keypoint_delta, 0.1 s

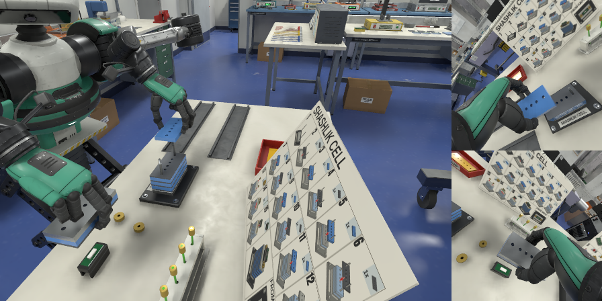R -244 348 330, 0 100 0, 97 0 -22, 50, tips 15 12 124, 23 78 125, 6 78 126, -10 43 56, -22 42 51. L -141 338 641, 1 100 5, -98 0 22, 51, tips 16 -11 124, 24 -78 125, 6 -78 125, -10 -43 56, -22 -42 51. Base. Camera 496, 0 54 84, 100 0 0

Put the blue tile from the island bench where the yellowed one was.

R500498501515500496486500503t502523496i499488498m500489497r500500500l500500500 L500511501513501495484501502t501484498i499508499m500507498r500500500l500500500 B500500500
